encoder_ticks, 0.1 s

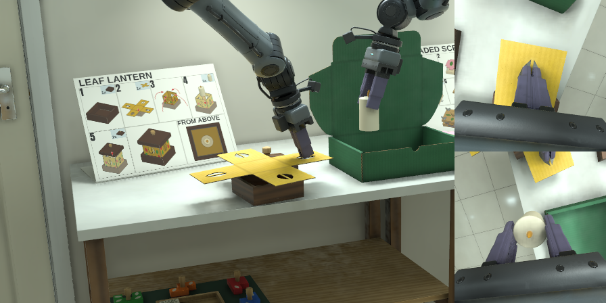R joints -57 13 9 126 -63 -53 142, 50 -202 205, -6 30 -95, 98 19 0, 43. L joints -43 -6 -34 91 16 -39 121, 79 -55 88, 14 -31 -94, -91 -40 0, 2. Torso joints 700. Base. Camera -1527 85 481, 97 3 -23, 2 -100 -6
1398,2192,2153,3485,1326,1444,3661,43,1554,1976,1663,3084,2234,1600,3423,2,700,0,0,2048

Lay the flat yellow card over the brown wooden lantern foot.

1398,2192,2153,3485,1326,1444,3661,33,1576,1987,1636,3056,2242,1609,3453,0,700,0,0,2048
